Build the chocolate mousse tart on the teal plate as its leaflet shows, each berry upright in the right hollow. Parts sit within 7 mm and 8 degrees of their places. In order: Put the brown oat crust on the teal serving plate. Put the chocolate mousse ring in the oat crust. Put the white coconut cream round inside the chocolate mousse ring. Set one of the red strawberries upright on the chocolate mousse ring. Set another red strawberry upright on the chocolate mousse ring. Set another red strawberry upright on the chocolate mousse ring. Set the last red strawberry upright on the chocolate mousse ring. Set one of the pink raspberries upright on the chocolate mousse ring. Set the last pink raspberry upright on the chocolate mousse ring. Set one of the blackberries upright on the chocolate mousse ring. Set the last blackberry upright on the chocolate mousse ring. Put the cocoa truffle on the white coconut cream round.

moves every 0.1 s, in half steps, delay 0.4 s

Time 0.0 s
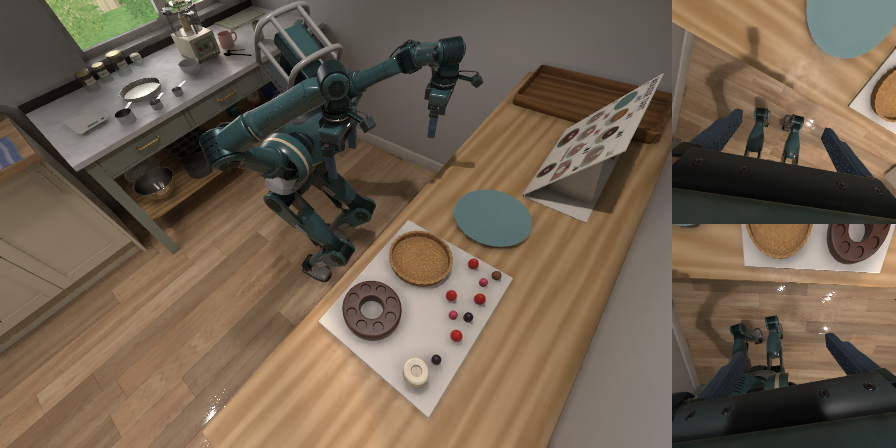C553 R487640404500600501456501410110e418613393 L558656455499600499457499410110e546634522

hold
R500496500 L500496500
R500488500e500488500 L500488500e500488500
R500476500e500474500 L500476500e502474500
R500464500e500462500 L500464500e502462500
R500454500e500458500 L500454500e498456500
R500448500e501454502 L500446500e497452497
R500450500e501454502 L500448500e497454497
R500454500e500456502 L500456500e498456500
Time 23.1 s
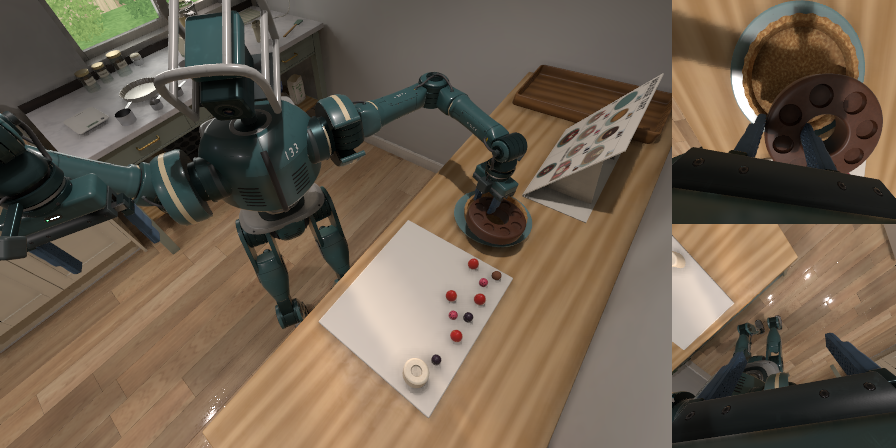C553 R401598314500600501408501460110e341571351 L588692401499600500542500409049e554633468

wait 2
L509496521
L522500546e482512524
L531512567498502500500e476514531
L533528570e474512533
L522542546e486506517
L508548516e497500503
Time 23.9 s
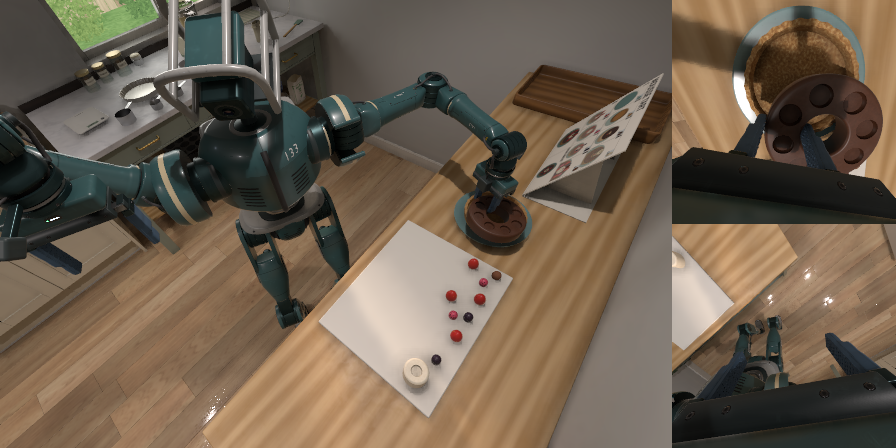C553 R401598314500600501408501460110e341571351 L589692404500600500542500409049e553633469

L502536500e500500500
L500522500500500500514
L498508500500500500511
L498502500500500500500
hold
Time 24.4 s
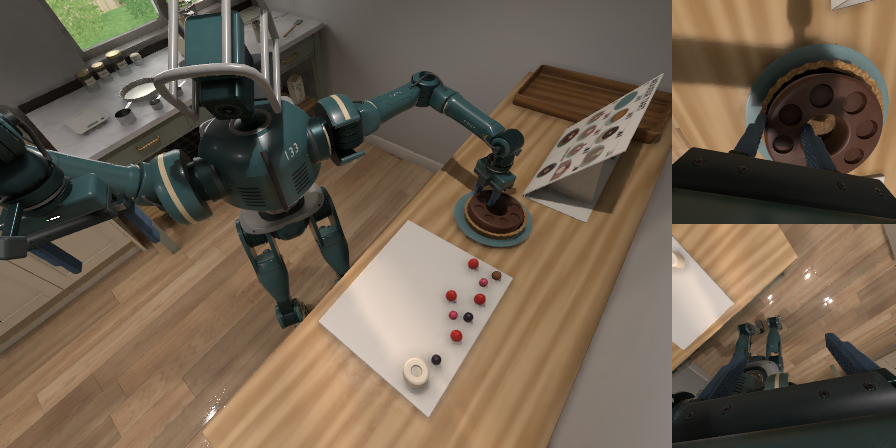C553 R401598314500600501408501460110e341571351 L595702416500600500541500409049e549635474

hold
hold
L497470495
L491444486500500500518
L473446457500502500500
L456466426
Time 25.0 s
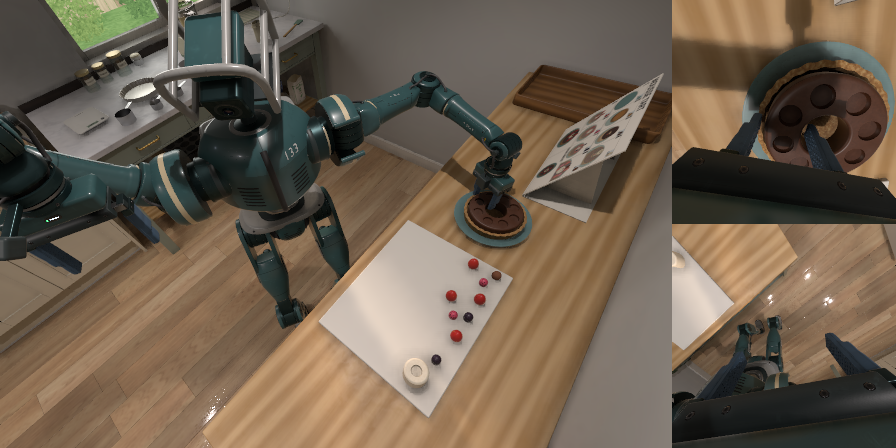C553 R401598314500600501408501460110e341571351 L595703416500600500541500409060e549636474

L448482409500502500500
L446492407500502500500
L444496406500504500500
L444496406
L446496407500502500500
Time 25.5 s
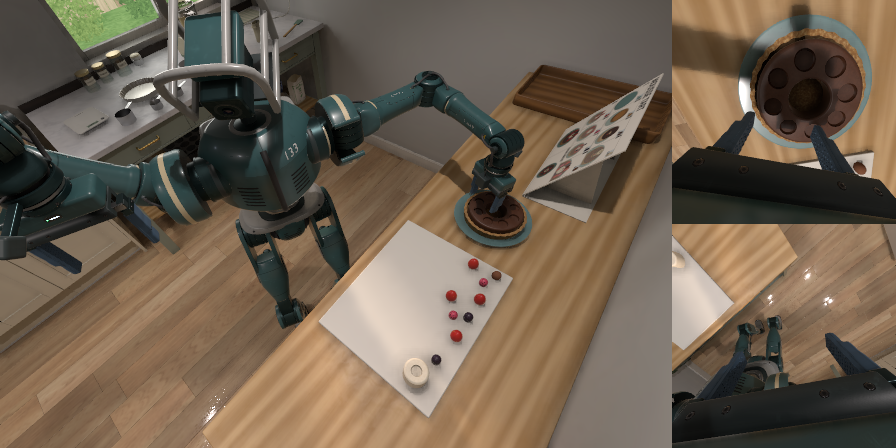C553 R401598314500600501408501460110e341571351 L588693404500600500540500409078e551634471

L446496407500504500500
L446496407
Re500500500 L446498407498502501500e523478413
L446498407498502501500
L446496407498504500500
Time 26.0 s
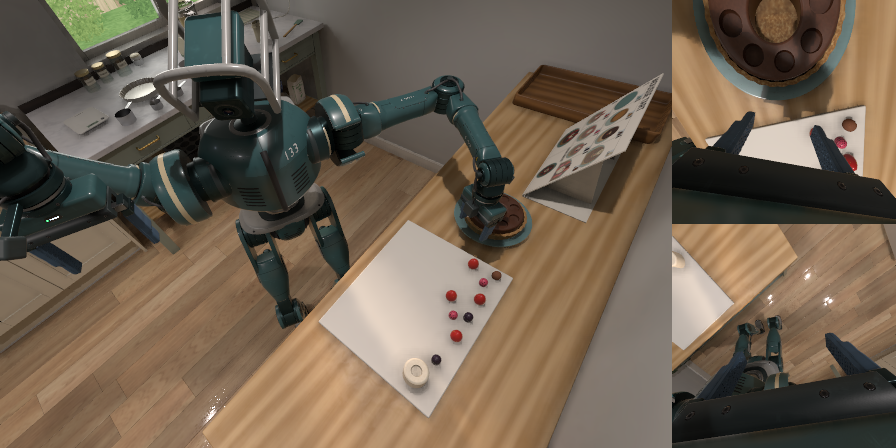C553 R401598314500600501408500460110e341571351 L574692379500600500538500408078e561630455

L444500408500504500500
L444502406
L446502407500502500500
L446502407500504500500
L446500407
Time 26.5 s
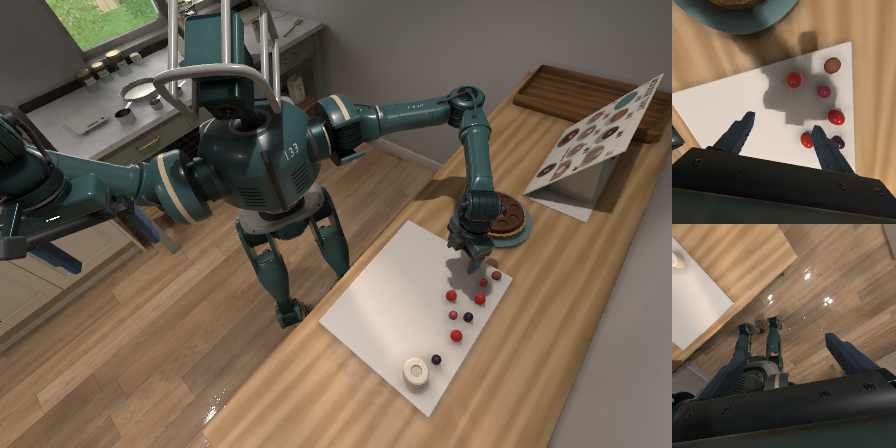C553 R401598314500600501408500460110e341571351 L559691354500600500535500406078e566625431

L444502406498502500500e470496404
L444502408498504500500e461494404
L446504409
L446504407500502502500
L446504407500502502500
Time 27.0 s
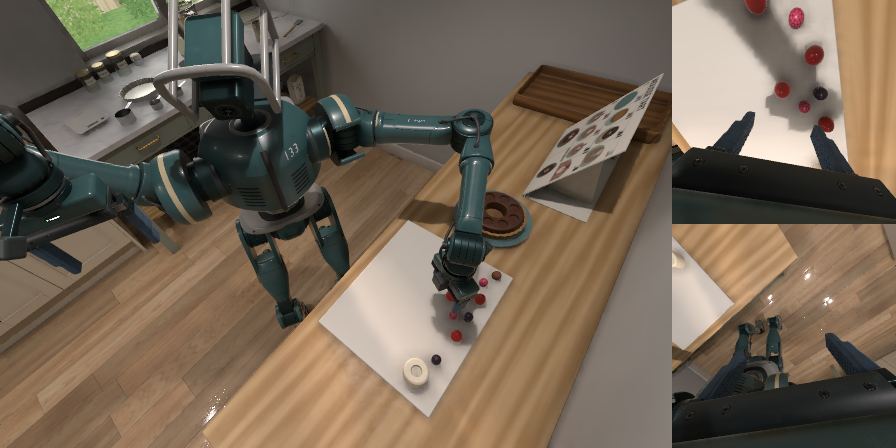C553 R401598314500600501408500460110e341571351 L545692329500600501533501406078e563623403

L446502409498504500500
L447502411498504500500
L458502426
L469504447
L484502473
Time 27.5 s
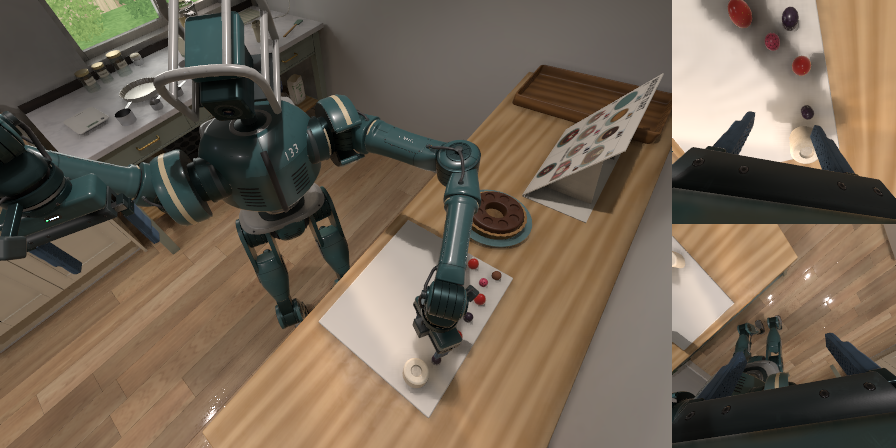C553 R401598314500600501408500460110e341571351 L530693304499600501531501405078e550624378

L496500491
hold
hold
L500500500500502500500
hold
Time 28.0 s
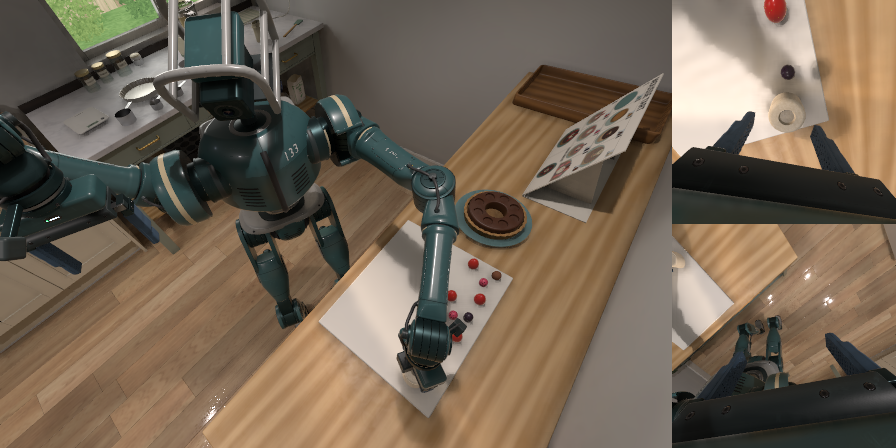C553 R401598314500600501408501460110e341571351 L521693290500600500530500405078e535627363

hold
hold
L503516497
L505532495
L505536497
L503528497
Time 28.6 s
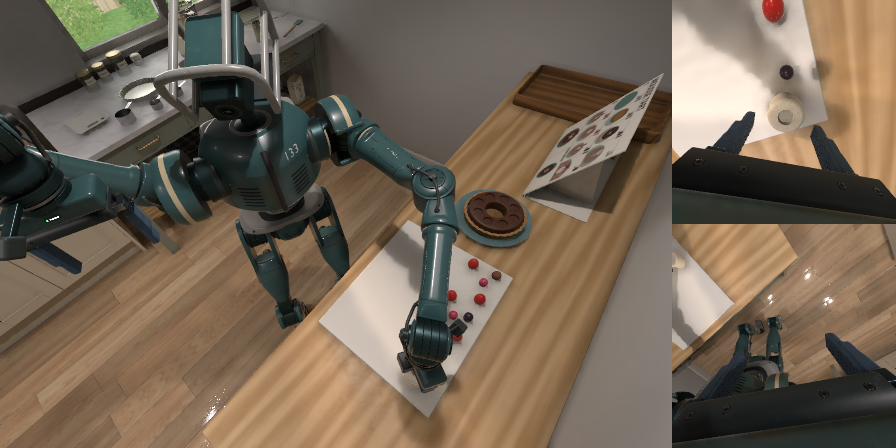C553 R401598314500600501408501460110e341571351 L521693289500600500529500404078e535627363

L500516498
hold
hold
L500498500500500500475
hold
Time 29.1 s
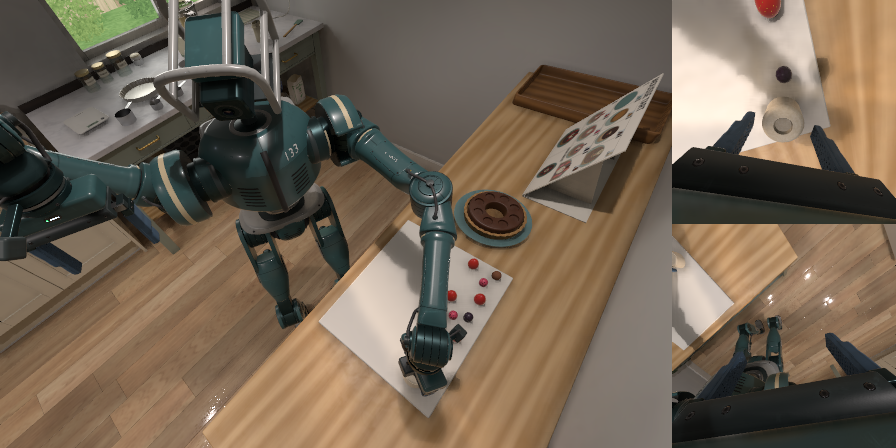C553 R401598314500600501408501460110e341571351 L522700289500600500529500404078e534631362

hold
hold
hold
hold
hold
L500500500500500500495
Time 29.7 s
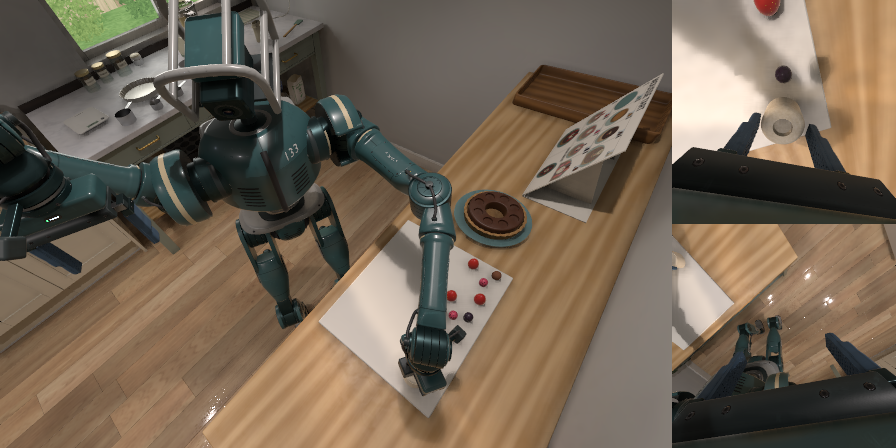C553 R401598314500600501408501460110e341571351 L522700289500600500529500404059e534631362

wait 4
L500466502
L504432507
L521424532500498500500
L543440562
L558462582500498500500e576464576
L563480589500498500500
L563492596
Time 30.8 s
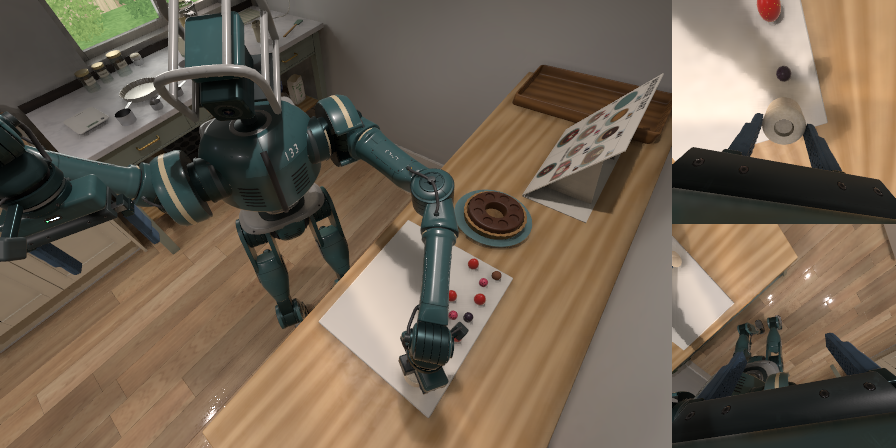C553 R401598314500600501408501460110e341571351 L523693289500600500529500404057e535627363

L565496596502498500500
L567498596502496500500
L567498596
L566498594
L564500594500498500500
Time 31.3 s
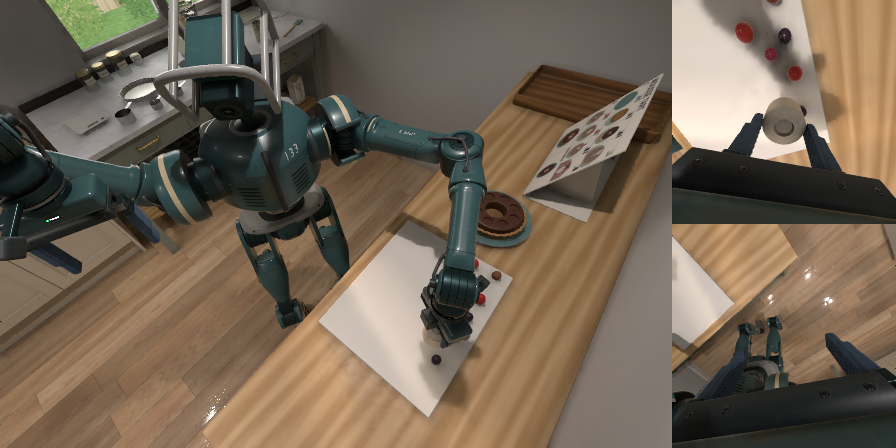C553 R401598314500600501408501460110e341571351 L537684310500600499530499405057e553620383

L564500594
L564500594502498500500
L566502594e506506594
L566502594500498500500
L564502594500496500500
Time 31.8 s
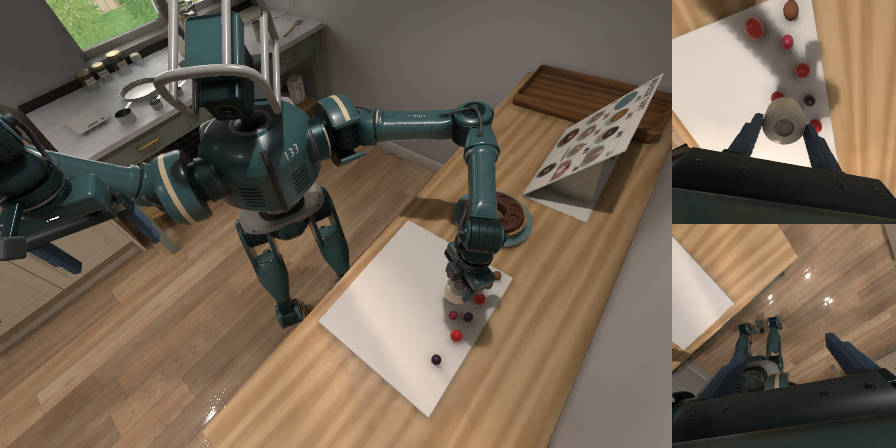C553 R401598314500600501408501460110e341571351 L554684335500600499533499405057e565621410

L564504594
L564504594
L564504594502498499500
L564506594
L564506594500498500500
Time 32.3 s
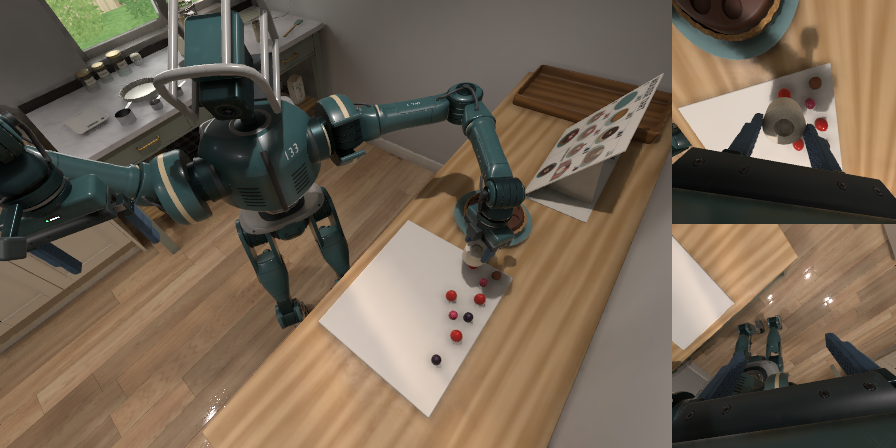C553 R401598314500600501408501460110e341571351 L571684361500600499535499406057e566625436

L564506594500498500500
L561506589500498500500
L550506574
L538504554500498500500e487512521
L520502527
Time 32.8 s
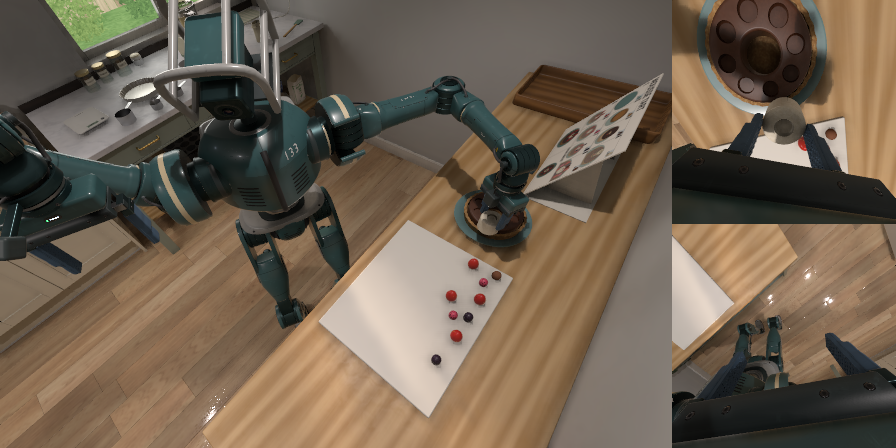C553 R401598314500600501408501460110e341571351 L589685386500600500536500407057e561630456

L506500508
hold
L500498500
hold
hold
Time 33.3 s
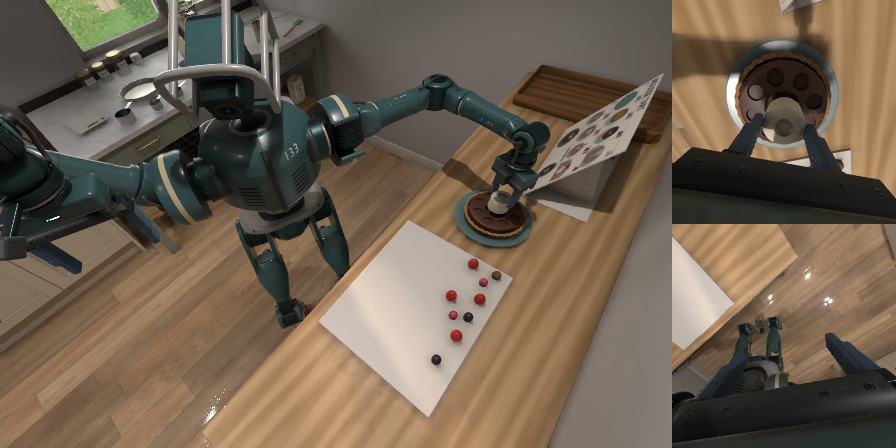C553 R401598314500600501408501460110e341571351 L600687403500600499537499407057e556633464

hold
L500522500
L500544500502500500500
L500552500
L500546498
L500532500
L500516500500500500514
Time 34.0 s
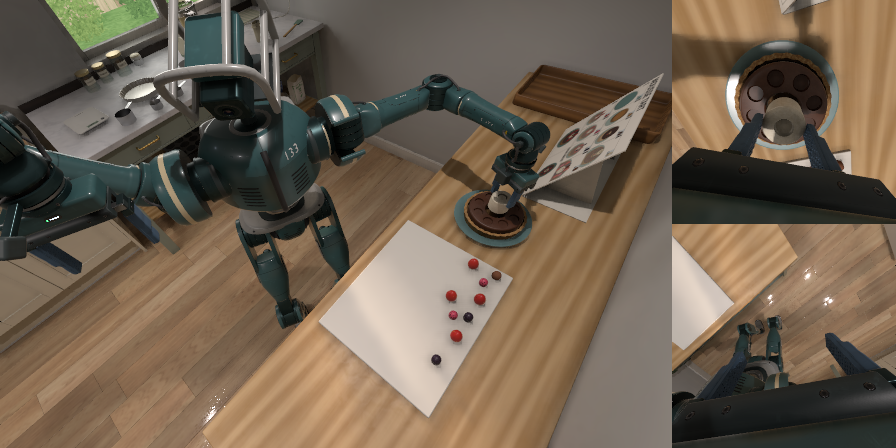C553 R401598314500600501408501460110e341571351 L600688403500600500537500407057e556633464

L498506500500500500511
hold
hold
hold
hold
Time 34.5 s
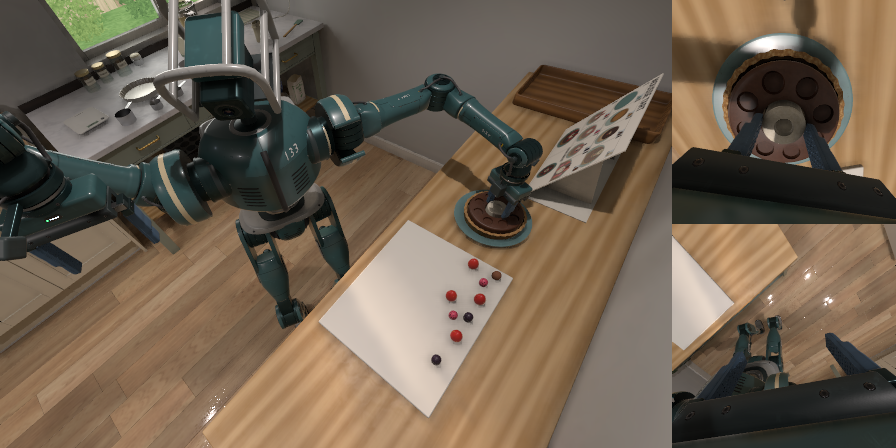C553 R401598314500600501408501460110e341571351 L601699403500600500537501407062e557632463

L499470496500502500500
L493442488500504500475
L475442459500508500500
L457460430500514500500
L447482413500518500500
L445500411500518500500
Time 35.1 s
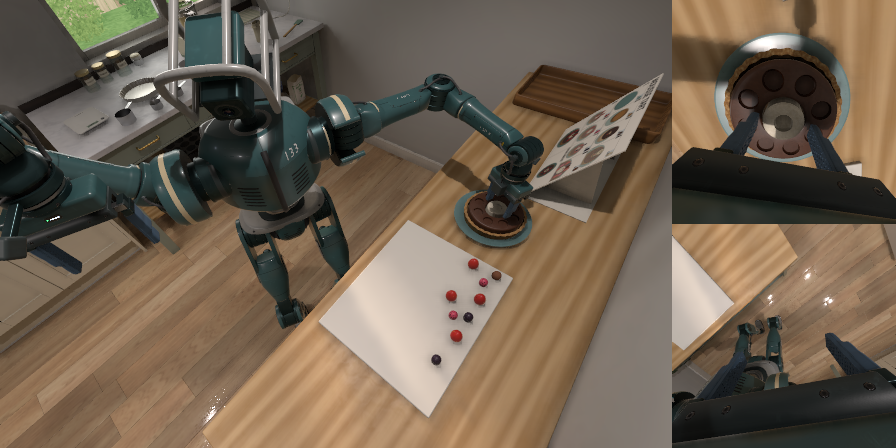C553 R401598314500600501408501460110e341571351 L600695402500600500536500407068e557632463

L445512411500518500500
L445522411500518500500
Re500500498 L447530413498516500500e519484430
L449532420498516500500
L460526435498514500500
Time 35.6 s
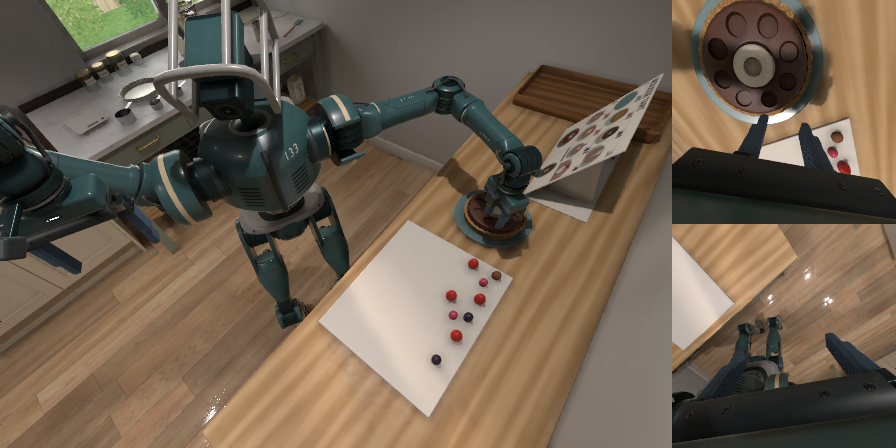C553 R401598314500600501408501460110e341571351 L588688383500600500523500403043e561630454

L470524452500510502500
L486514474
L496504493500502500500
hold
hold
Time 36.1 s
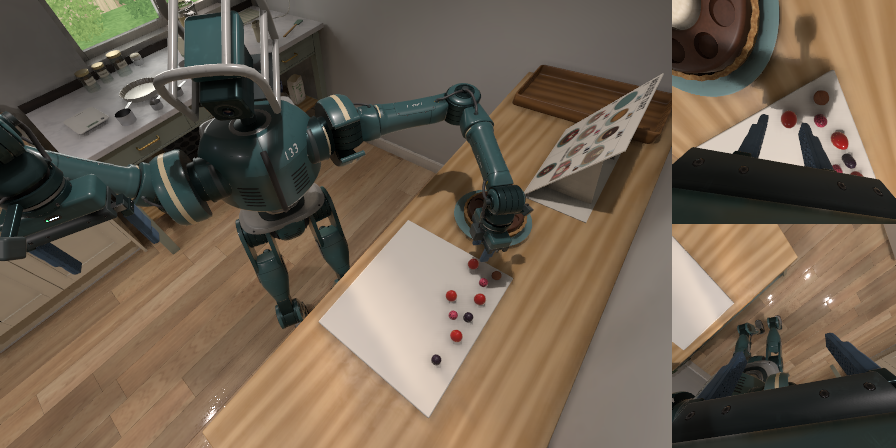C553 R401598314500600501408501460110e341571351 L575696362501600500509500400043e566627437

L500500500
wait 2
L498524500
L496548499
L498552500
L500540500498500501500
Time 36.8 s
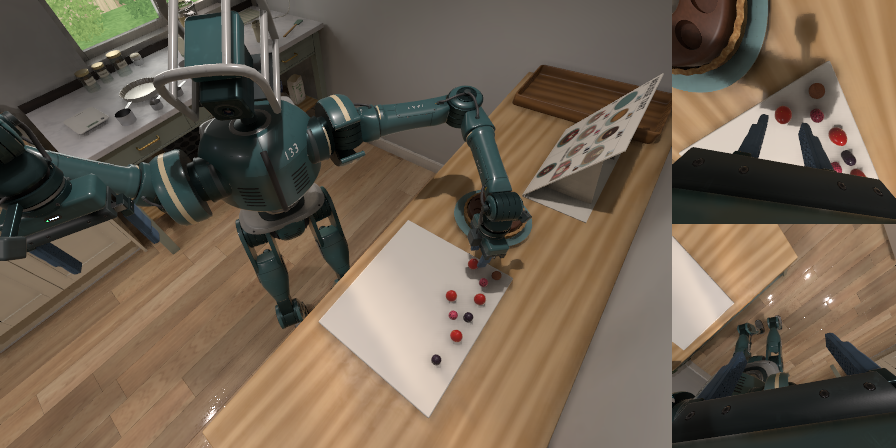C553 R401598314500600501408501460110e341571351 L574697360500600500508500400043e566626433

L500522500
L500508500
hold
L500500500500500500483
hold
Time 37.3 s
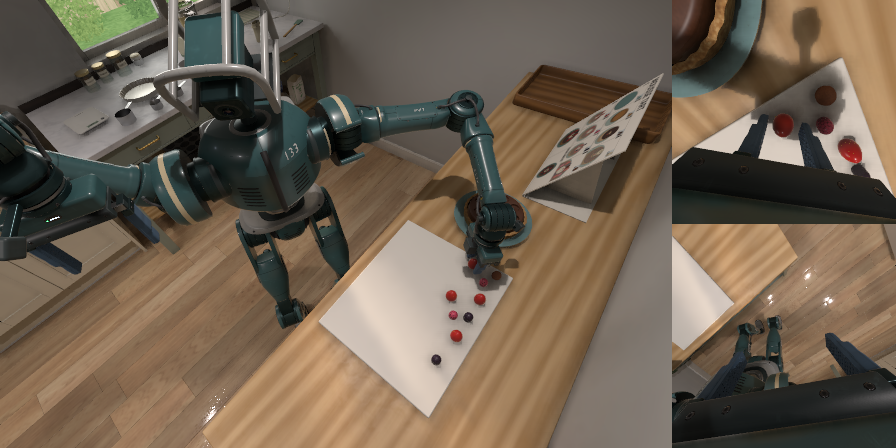C553 R401598314500600501408501460110e341571351 L574707360500600500508500400043e567628431

hold
hold
hold
hold
L500466500
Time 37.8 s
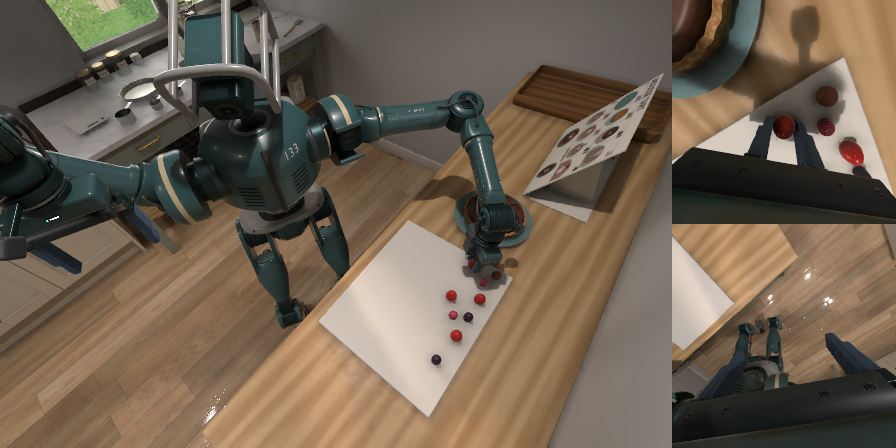C553 R401598314500600501408501460110e341571351 L574707360500600499508499400028e567629431

L505432505
L523416522500506498500
L543424543502512499500
L564442559502516500500
L576462568502516500500
L581478573500516500500
L583490575500516500500
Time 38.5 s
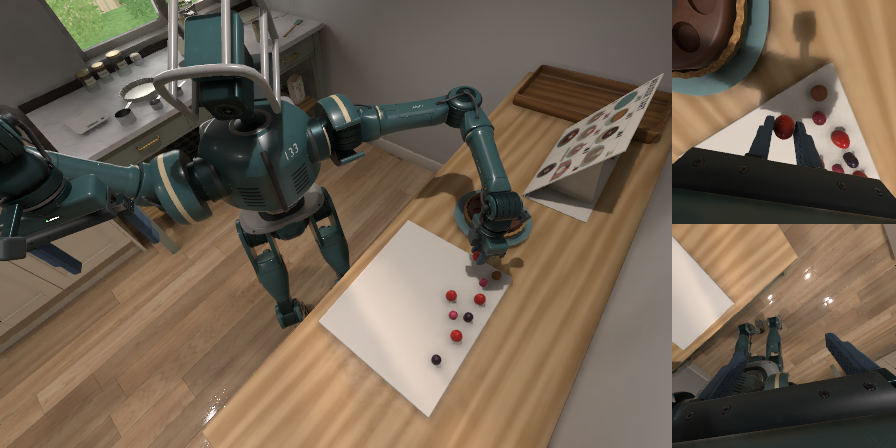C553 R401598314500600501408501460110e341571351 L576696362500600499506499400028e566627436

L583500575502514500500
L579504573502514500500
L566506561500512498500
L547506544500510498500
L525504523
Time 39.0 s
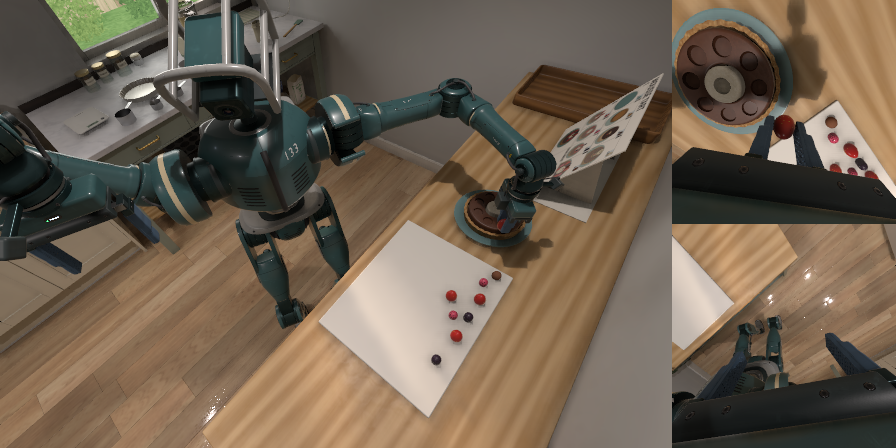C553 R401598314500600501408501460110e341571351 L595686380500600499491499400028e563628448

hold
L500500500
hold
L500500500
hold
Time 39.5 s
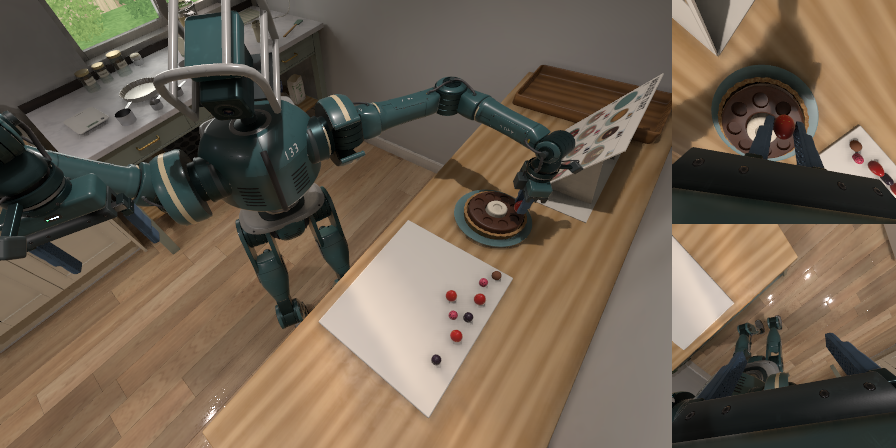C553 R401598314500600501408501460110e341571351 L610687394500600500482500402028e562629452

hold
hold
L500522500
L500542500
L500550500
L500544500
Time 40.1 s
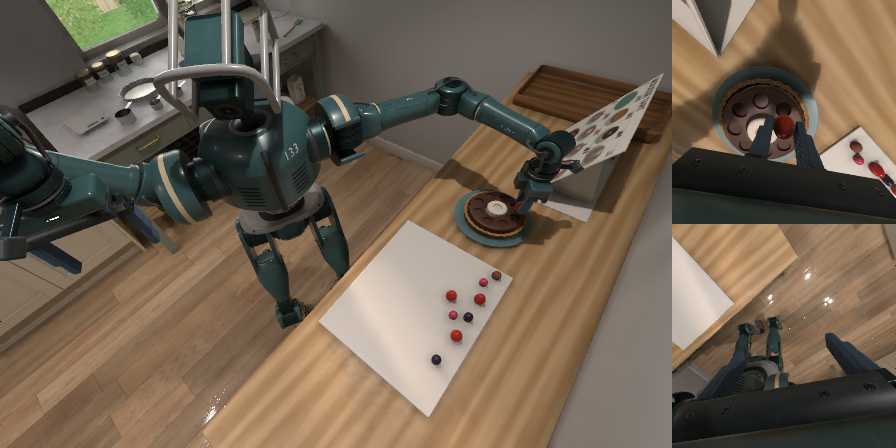C553 R401598314500600501408501460110e341571351 L611687394500600500482500402028e562629452

L500530500
L500516498498502500506
hold
L500502500500500502500
hold
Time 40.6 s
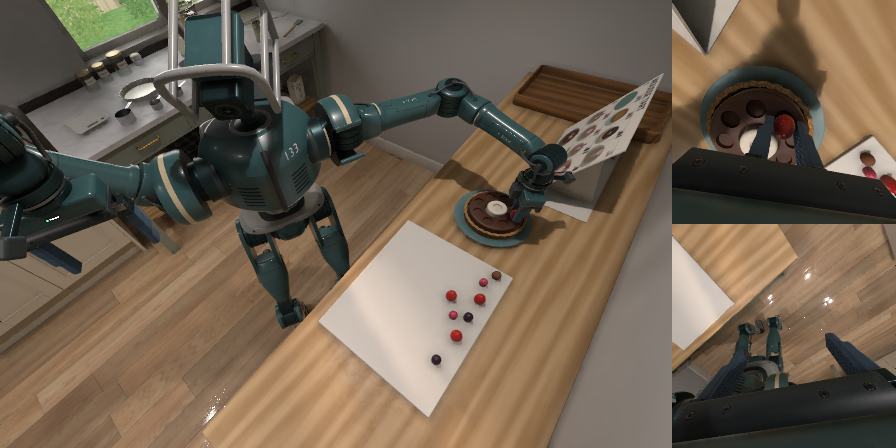C553 R401598314500600501408501460110e341571351 L610698394500600501482501402028e562630451

hold
hold
L498466500
L496436493500498498509
L479430468500496498500
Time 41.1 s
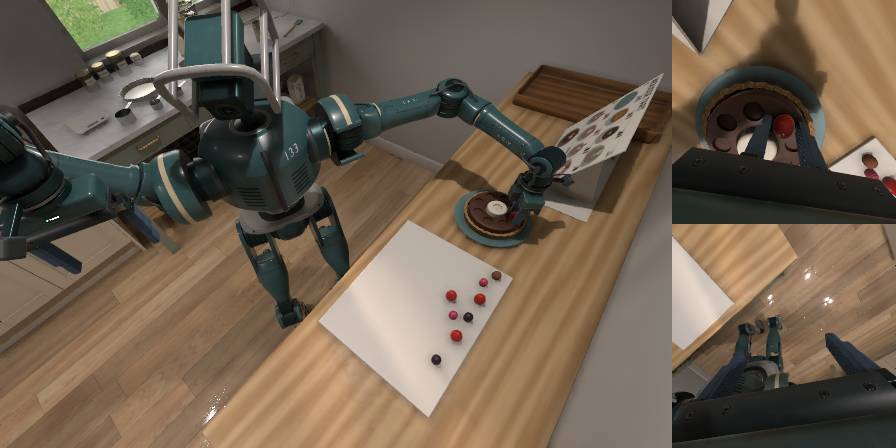C553 R401598314500600501408501460110e341571351 L611699394500600500481500402034e563630450

L461442441500494500500
L449462420500492500500
L443482412500490500500
L440500409502490500500
L440508409500492500500
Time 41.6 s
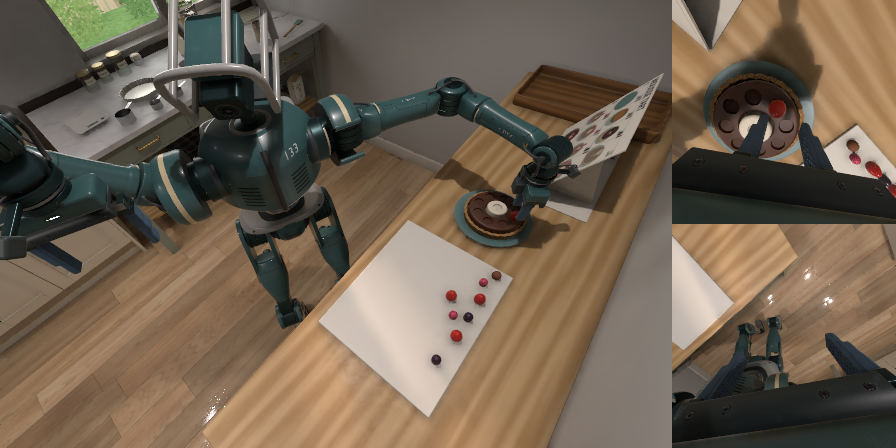C553 R401598314500600501408501460110e341571351 L607687389500600500483500401043e563629451

L440516409500492500500
L441522410500492500500e506494432
L443528410500490500500e503494429
L443530412498490500500e500496424
L443534414500492502500
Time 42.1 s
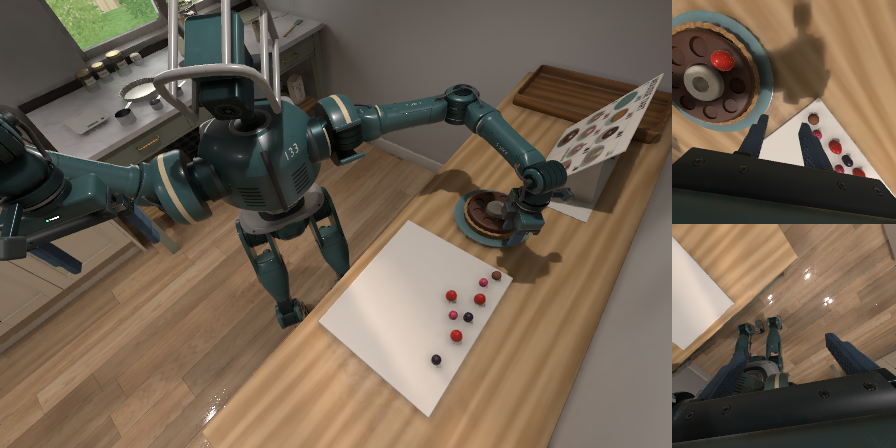C553 R401598314500600501408501460110e341571351 L592685366501600500491500400043e566627438

L445534419500492502500
L457530432498494500500
L469522451498496500500
L484512473
L494504492500498500500
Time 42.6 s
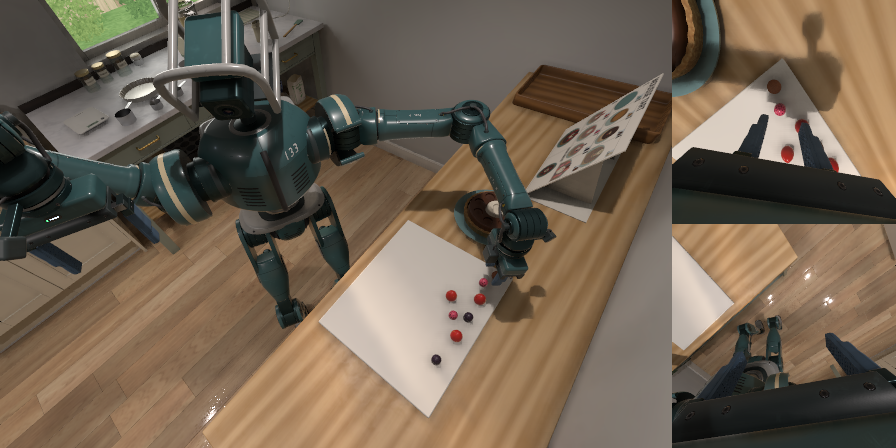C553 R401598314500600501408501460110e341571351 L577693342500600501500501400043e566627417

L500500500
hold
hold
hold
hold
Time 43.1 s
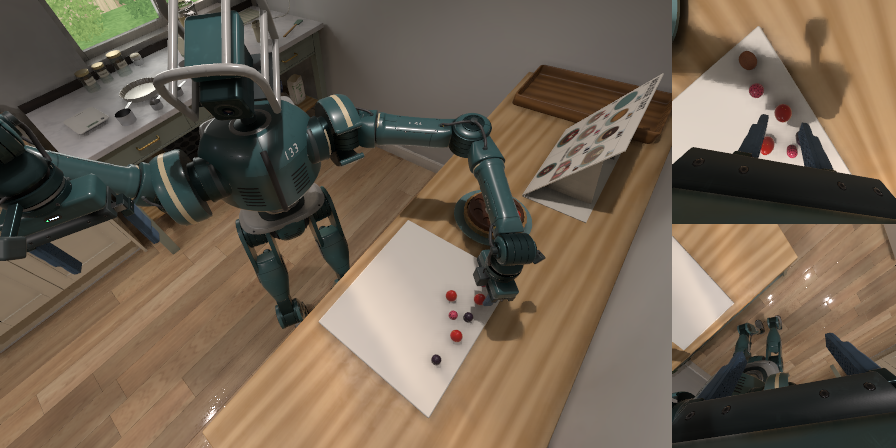C553 R401598314500600501408501460110e341571351 L571697333500600501503501400043e565628407

L502524500
L501548502498500500500
L501554502
L502542500
L500522500
hold
L500500500
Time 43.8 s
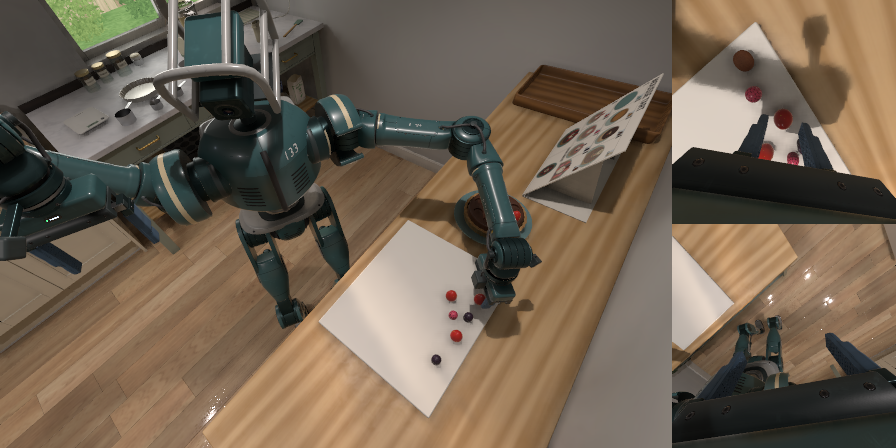C553 R401598314500600501408501460110e341571351 L571703333500600500503500400043e564630406

L500500500500500500483
hold
hold
hold
hold
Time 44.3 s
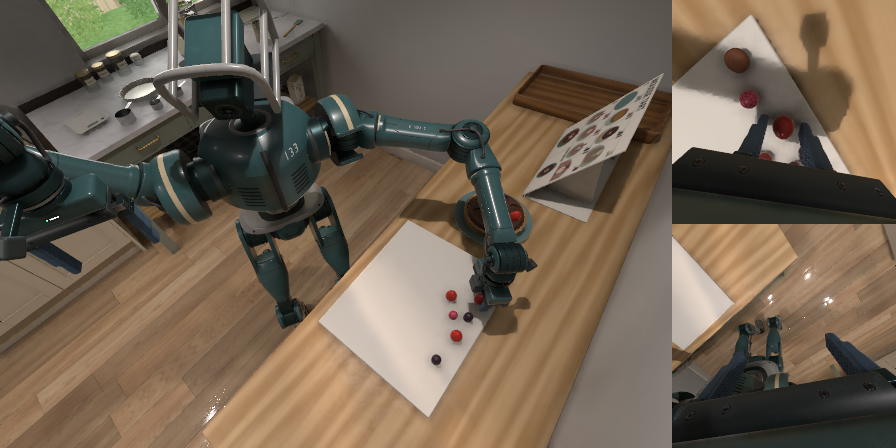C553 R401598314500600501408501460110e341571351 L571707333500600500503500400043e564632406

hold
L500466500
L502432507
L511418531500496500500
L520426560500492500500
L531444586500490500500
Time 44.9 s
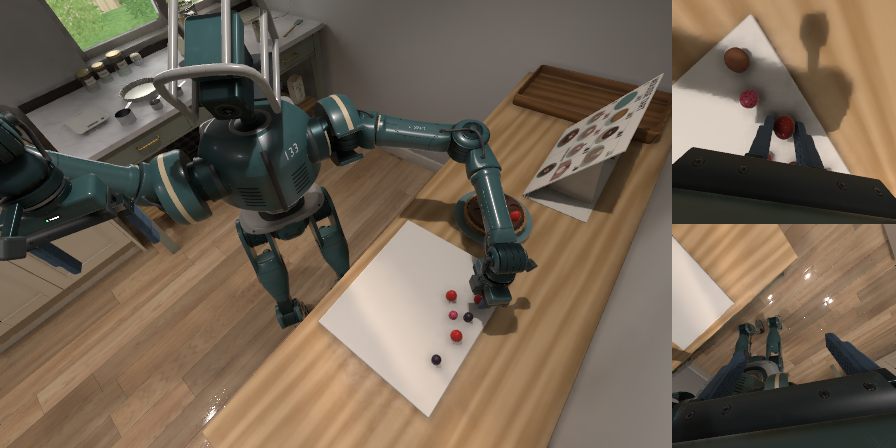C553 R401598314500600501408501460110e341571351 L571707334500600500503500400028e564632406

L534462599502490500500
L535478603501488502500
L536486605500488502500
L538494608502490500500
L538498606502490500500
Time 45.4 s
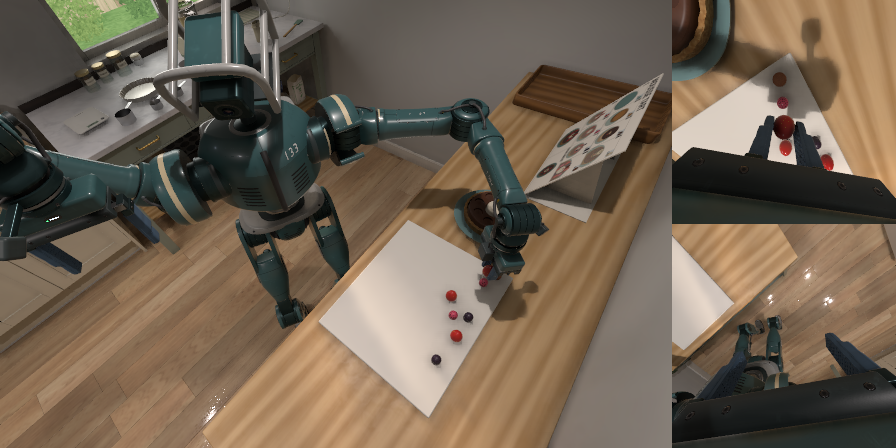C553 R401598314500600501408501460110e341571351 L576689348501600499509499400028e567627420

L536502605502490500500
L533506603500490500500
L527506585500492500500
L522506561502494500500
L513504532502496500500
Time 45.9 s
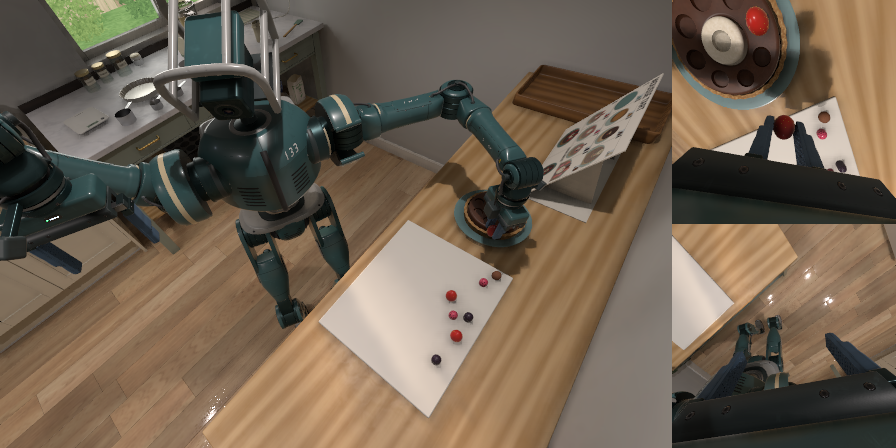C553 R401598314500600501408501460110e341571351 L586686376500600500519500402028e564628446

hold
hold
L500500500
hold
hold
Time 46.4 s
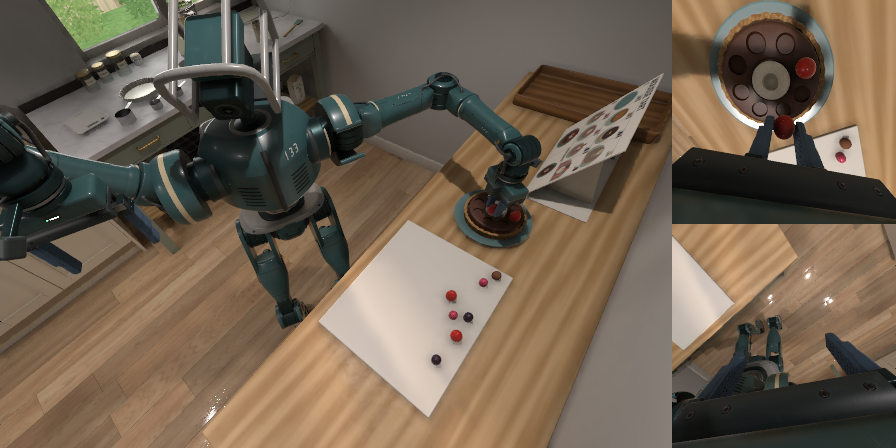C553 R401598314500600501408501460110e341571351 L591687393500600500525500403028e558630460

hold
L500520500
L500542500e498506500
L500550500e499506498
L500544500e499502496
L499530498e499500498
L499518498498500500506
